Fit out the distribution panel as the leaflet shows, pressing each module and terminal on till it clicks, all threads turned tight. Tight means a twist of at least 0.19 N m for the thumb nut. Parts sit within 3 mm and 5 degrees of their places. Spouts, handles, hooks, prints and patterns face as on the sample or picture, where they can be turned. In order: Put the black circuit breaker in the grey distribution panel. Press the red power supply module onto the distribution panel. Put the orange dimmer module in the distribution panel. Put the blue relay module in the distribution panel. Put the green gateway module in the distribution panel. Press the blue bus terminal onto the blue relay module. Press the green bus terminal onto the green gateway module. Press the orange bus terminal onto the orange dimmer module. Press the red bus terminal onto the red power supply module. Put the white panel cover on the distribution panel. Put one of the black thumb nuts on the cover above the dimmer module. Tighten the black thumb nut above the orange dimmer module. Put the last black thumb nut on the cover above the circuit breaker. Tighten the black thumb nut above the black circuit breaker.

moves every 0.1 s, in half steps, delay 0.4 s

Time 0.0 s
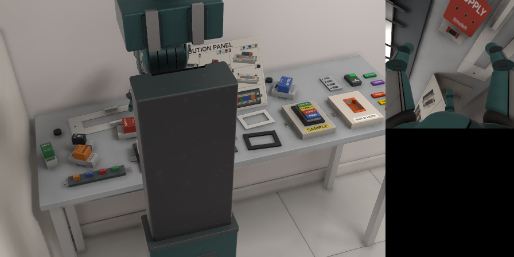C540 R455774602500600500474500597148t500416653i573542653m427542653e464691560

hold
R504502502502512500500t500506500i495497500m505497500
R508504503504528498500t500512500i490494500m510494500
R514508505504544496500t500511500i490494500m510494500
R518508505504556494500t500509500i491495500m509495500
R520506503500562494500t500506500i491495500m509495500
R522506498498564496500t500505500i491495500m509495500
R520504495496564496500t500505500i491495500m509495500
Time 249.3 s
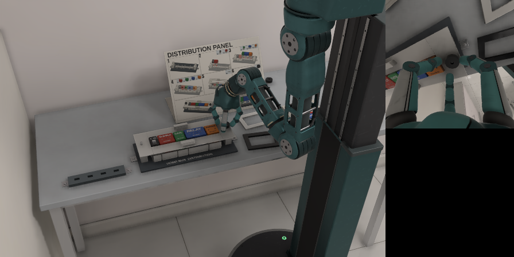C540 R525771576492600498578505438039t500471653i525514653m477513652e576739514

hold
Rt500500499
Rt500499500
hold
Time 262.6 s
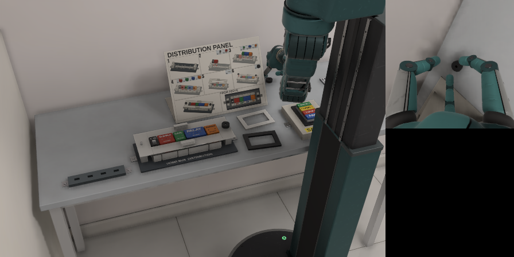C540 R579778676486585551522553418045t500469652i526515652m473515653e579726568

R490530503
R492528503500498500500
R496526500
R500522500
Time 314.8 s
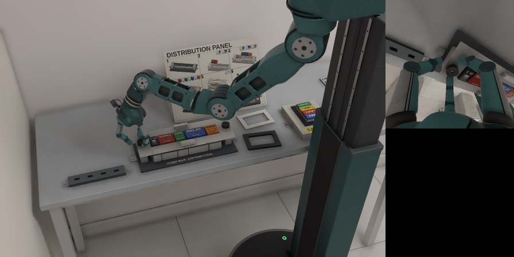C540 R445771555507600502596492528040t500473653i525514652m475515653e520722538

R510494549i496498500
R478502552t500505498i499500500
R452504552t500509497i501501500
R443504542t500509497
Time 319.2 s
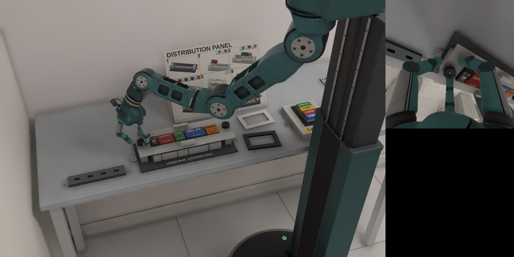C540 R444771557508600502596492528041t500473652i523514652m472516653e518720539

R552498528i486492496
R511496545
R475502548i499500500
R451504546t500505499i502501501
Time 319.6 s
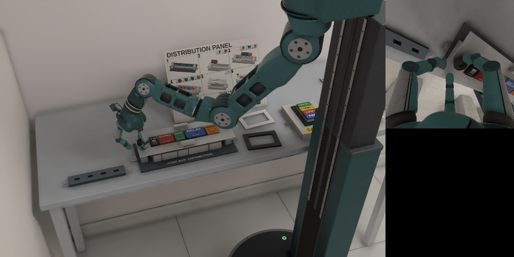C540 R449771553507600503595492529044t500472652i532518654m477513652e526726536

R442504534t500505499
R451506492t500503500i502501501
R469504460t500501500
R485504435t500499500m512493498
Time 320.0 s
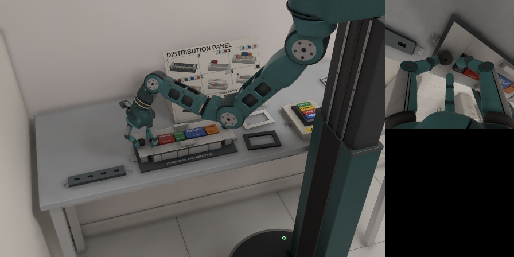C540 R451770558507600503595492529039t500469653i522512651m476514652e523723541

R510502443m512493498
R538500465m503498499
R558498492i493496498
R567498513i488493497m498501500
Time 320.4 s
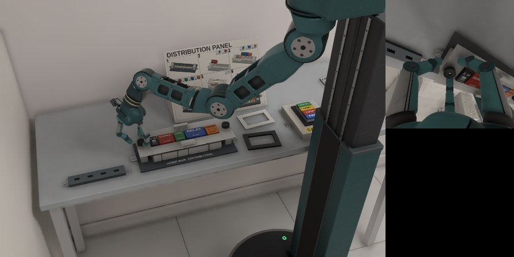C540 R444771558508600502596492528041t500474652i524514652m472516653e518720539

R552498528i486492496
R511496545
R475502548i499500500
R451504546t500505499i502501501
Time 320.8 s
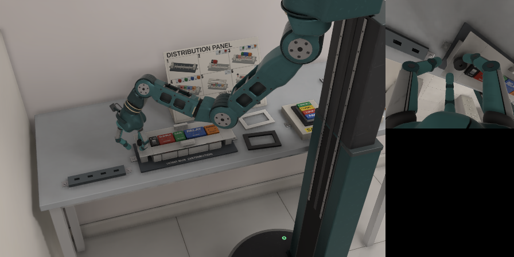C540 R449771553507600503595492529043t500472652i532518654m477513652e526726536

R444506534t500505499
R453508491t500502500i502501501
R469504460
R485504435t500499500m511493498
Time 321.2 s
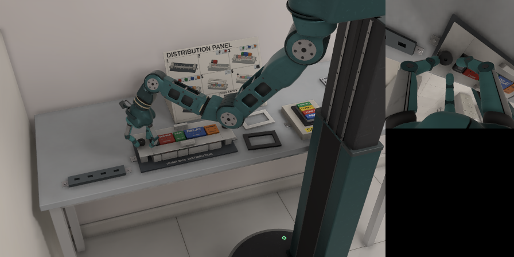C540 R451770558507600503595492529038t500470653i522512652m477514652e523723541

R510502443m511494498
R538500465m503498500
R558498492i493496498m499500500
R567500513i488493496
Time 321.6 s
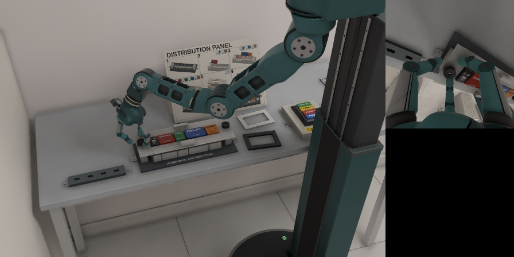C540 R444771557508600502596492528041t500473653i524514653m472516653e518720539

R542498519496502502500i486492496
R487496519497502512500i492495497
R465502513495488512500i499500500
R473506510496468506500i502501501
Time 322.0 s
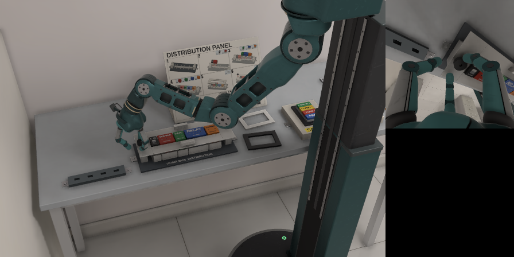C540 R449771553507600503595492529044t500472652i532518654m477513652e526726536

R488504505498452502500i502501501
R498500500500446500500
R504496498500444500500
R504498498500446500500
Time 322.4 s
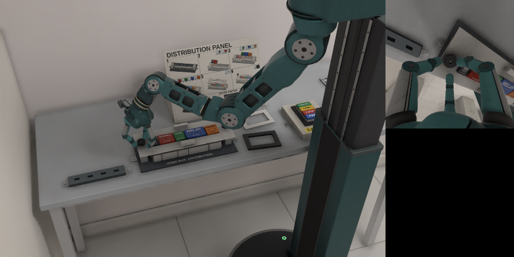C540 R449771556501600501594499534038t500472652i523513652m476514652e525725539

R500502500500458500500
R498506502
R498506502t500506500i495497500m505497500
Rt500511500i490494500m510494500
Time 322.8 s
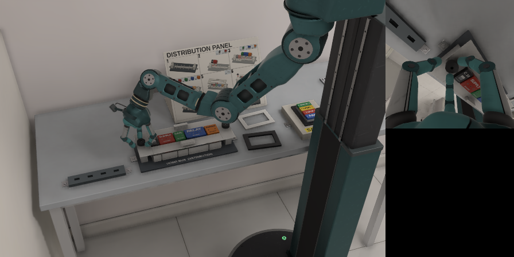C540 R449771556500600501575499566039t500472652i524514652m476514652e521721543

Rt500503499i496498499m504498499
Rt500508497i489493495m511494495
Rt500512493i481489488m518489489
Rt500516492i476486485m522487486
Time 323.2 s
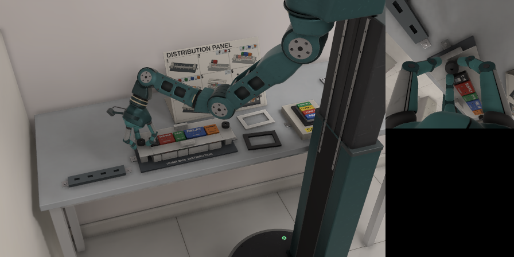C540 R448772557500600501565499576034t500475652i522513652m478513652e520720543

Rt500512494i477487486
hold
hold
R500496504498520500500
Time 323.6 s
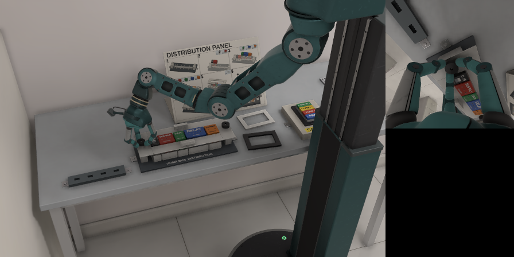C540 R448772557500600501566499575022t500484650i519511652m482510651e521720543

R503494508498542500500
R503494508498554500500
R502494506500556500500
R502494504500558500500
R504494504500558500500
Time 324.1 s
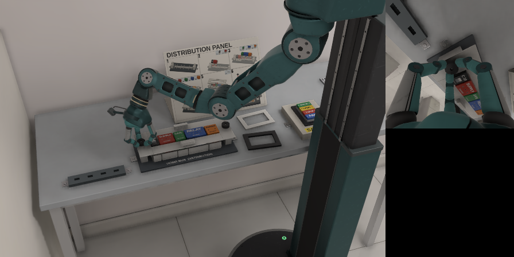C540 R448772557500600500575500566022t500484650i519511651m483510651e522722543

R504494504500558500500
R504494500500558500500i480489488
R504494498502558500500
R504494498502556500500i481490489
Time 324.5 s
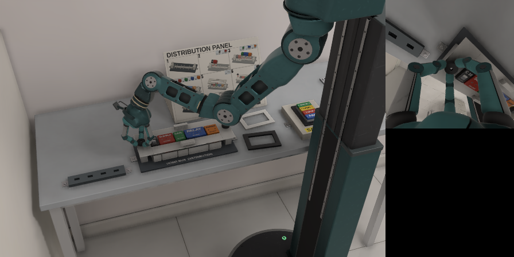C540 R448772558500600499594500534022t500483650i517510651m482511651e526725540

R504494498500538500500
hold
hold
Rt500513493i482491490
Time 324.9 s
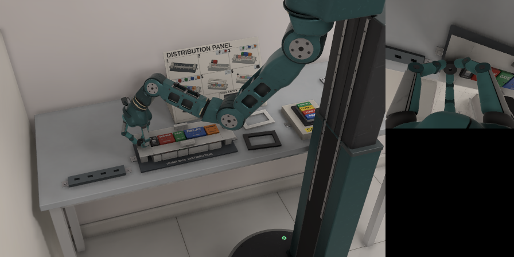C540 R448772558500600500600500497022t500483650i516510651m481511651e528727537

R502498498500500500500i482491490m522486487
Ri482491490m522486487
Ri482491489m522486486
Ri482491489m522486486
Rt500511494i484492491m519488489
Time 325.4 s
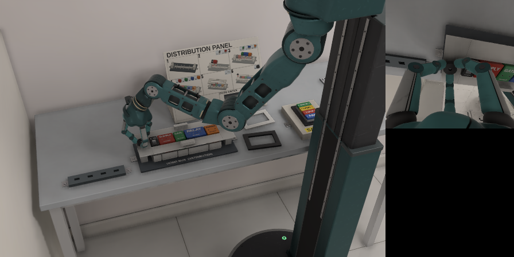C540 R448772558500600500600500492022t500483650i516509651m481511651e528727536

Rt500505498i493497497m508495496
Rt500499500i501500500m500500501
Rt500499500m499500500
Rt500499500i501501500
Rm500500499
hold
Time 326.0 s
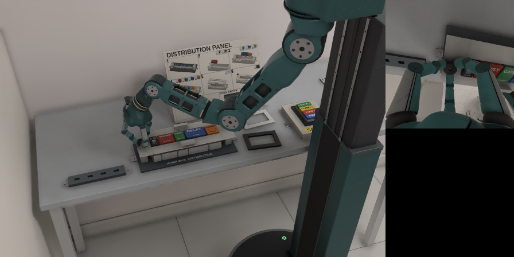C540 R448772558500600500600500493024t500482650i517510651m480512652e528727536

hold
R502480498500504500500
R502460494t500498499i501500499m498501500
R503436488500494500500t500490500i508504500m493504501
R505424482500482500500t500488502i509505501
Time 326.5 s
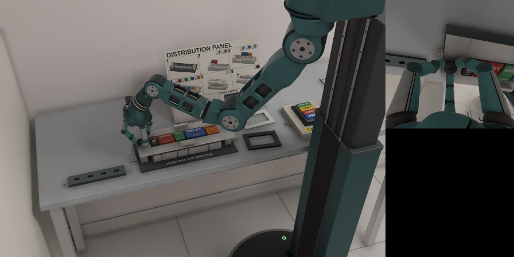C540 R448772558500600499600500492027t500481651i519511652m479512652e528727536

R506416475500472500500t500490502i508505501m494503500
R508420469500468498500t500495501m497502500
R506436473500472498500
R505458482500482498500
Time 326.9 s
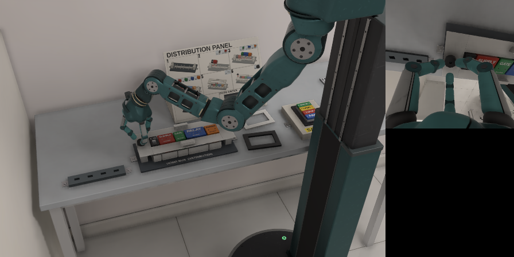C540 R449762556500600500600500494036t500475651i522513651m476514652e526726536

R503478492500492500500t500499500
hold
hold
hold
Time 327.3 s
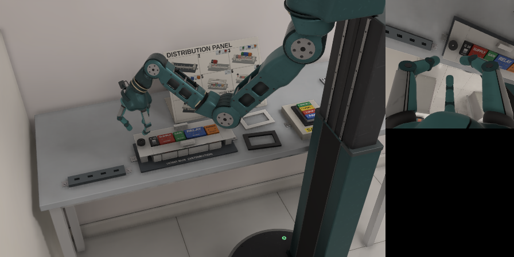C540 R450748551500600500599500513048t500468652i528516652m472516652e522723537

hold
hold
R498502500
R496502500
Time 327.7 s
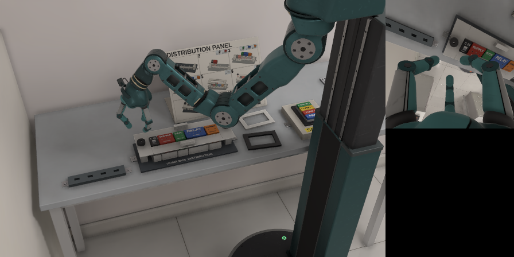C540 R451746550500600500599500515049t500467652i528516652m472516652e522723537

hold
hold
hold
hold
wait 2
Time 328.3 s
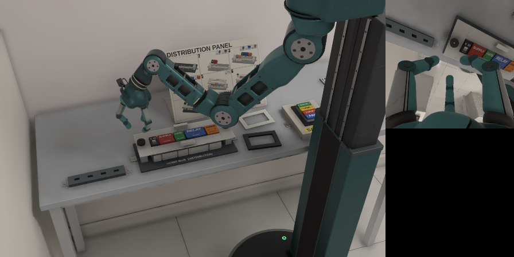C540 R450746550500600500599500515049t500467652i528516652m472516652e522723537

hold
hold
hold
hold
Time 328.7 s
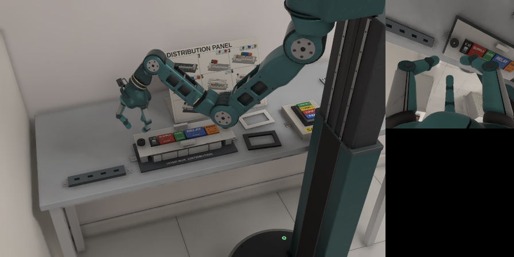C540 R450746550500600500599500515049t500467652i528516652m472516652e522723537

hold
hold
hold
hold
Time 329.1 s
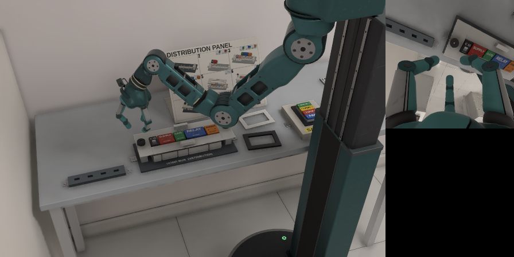C540 R450746550500600500599500515049t500467652i528516652m472516652e522723537

done
